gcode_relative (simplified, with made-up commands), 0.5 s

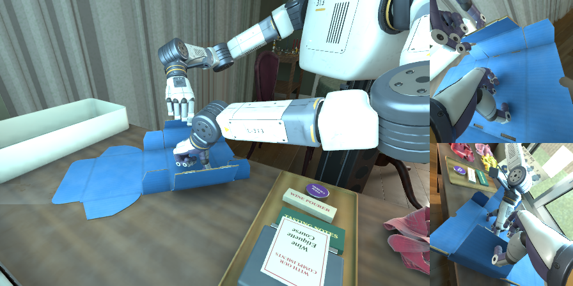R 533 -22 841, 0 10 -100, 2 99 10, 31, tips 16 15 107, 16 78 108, 6 44 74, -10 40 66, -22 39 60. L 522 52 730, -12 -5 -99, -48 88 1, 31, tips 16 -15 107, 16 -78 107, 6 -44 74, -10 -40 66, -22 -39 60. Camera 632 576 1099, -26 -84 -47, -96 29 2

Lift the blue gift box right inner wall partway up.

T1 G91 G1 X-0.5 Y-23.2 Z39.0
T2 G91 G1 X0.0 Y0.0 Z0.0 A0.0 B0.0 C0.0 S30.1
